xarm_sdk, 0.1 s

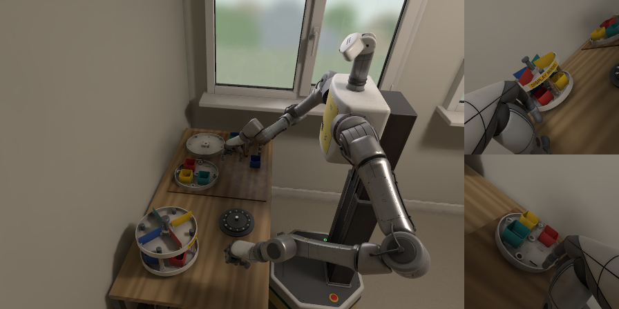R 539 -185 107, 0 0 -100, 100 0 0, 53, tips 11 3 134, 16 98 135, 7 47 80, -11 43 71. L 440 477 151, 20 -5 -98, -94 27 -21, 12, tips 16 -31 122, 18 -72 124, 7 -47 80, -11 -43 71. Base. Camera 394 1145 1129, 9 -80 -59, -99 -12 2
right.set_servo_cartesian([538.9, -184.8, 107.5, 179.7, 0.0, 90.2])
right.set_gripper_position(437)
right.move_thumb(10.9, 3.4, 133.9)
right.move_index(16.0, 98.5, 135.4)
right.move_middle(6.8, 47.3, 80.2)
right.move_ring(-10.6, 43.2, 71.2)
left.set_servo_cartesian([440.3, 476.5, 150.6, -167.9, 0.2, -105.8])
left.set_gripper_position(101)
left.move_thumb(16.5, -30.9, 121.8)
left.move_index(17.8, -71.8, 123.8)
left.move_middle(6.6, -47.1, 80.0)
left.move_ring(-10.7, -43.4, 71.2)
base.move(0.0, 0.0, 0.0)

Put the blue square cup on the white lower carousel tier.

right.set_servo_cartesian([496.4, -216.0, 104.9, 180.2, 0.1, 90.2])
right.set_gripper_position(438)
right.move_thumb(10.9, 3.9, 133.8)
right.move_index(16.0, 98.6, 135.4)
right.move_middle(6.8, 47.4, 80.3)
right.move_ring(-10.6, 43.2, 71.4)
left.set_servo_cartesian([440.2, 476.4, 150.7, -167.9, 0.3, -105.8])
left.set_gripper_position(96)
left.move_thumb(16.2, -30.1, 121.8)
left.move_index(17.8, -71.5, 123.7)
left.move_middle(6.4, -47.7, 79.6)
left.move_ring(-10.7, -43.2, 71.0)
